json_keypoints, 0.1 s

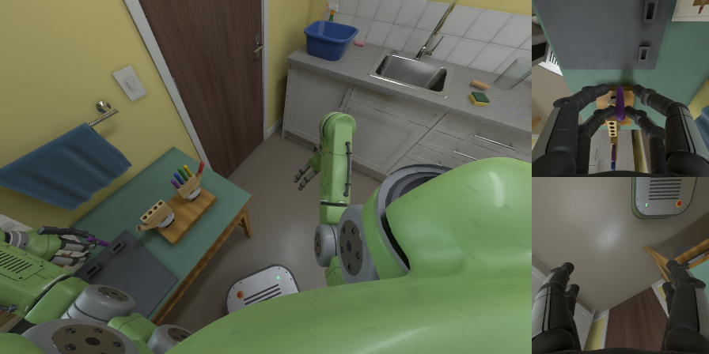R 381 -342 218, 0 0 -100, 0 100 0, 126, tips 18 -74 147, 18 74 147, -18 74 147, -18 -74 147. L 410 448 230, 14 -21 -97, 83 55 0, 32, tips 19 24 147, 18 -24 147, -18 -13 147, -18 13 147. Base. Camera 98 -24 804, 51 -20 -84, -36 -93 0
{"right": {"points": [381.0, -341.4, 338.4, 380.8, -414.6, 218.5, 380.8, -268.5, 218.4], "thumb": [18.4, -73.9, 146.7], "index": [18.4, 73.7, 146.7], "middle": [-18.4, 73.7, 146.7], "ring": [-18.4, -73.7, 146.7]}, "left": {"points": [392.9, 472.6, 346.5, 431.2, 461.9, 230.4, 388.1, 433.4, 230.3], "thumb": [18.6, 23.9, 146.6], "index": [18.4, -23.7, 146.8], "middle": [-18.4, -12.5, 147.0], "ring": [-18.4, 13.1, 147.2]}, "base": [0.0, 0.0, 0.000]}

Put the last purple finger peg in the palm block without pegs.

{"right": {"points": [380.9, -341.6, 338.4, 380.8, -414.6, 218.4, 380.8, -268.5, 218.4], "index": [18.4, 73.6, 146.7], "middle": [-18.4, 73.6, 146.7], "ring": [-18.4, -73.6, 146.7]}, "left": {"points": [422.4, 427.0, 354.8, 461.3, 415.6, 238.9, 418.1, 386.6, 238.9], "thumb": [18.6, 24.0, 146.6], "index": [18.4, -24.0, 146.9], "middle": [-18.4, -0.8, 142.6], "ring": [-18.4, 0.8, 142.6]}}
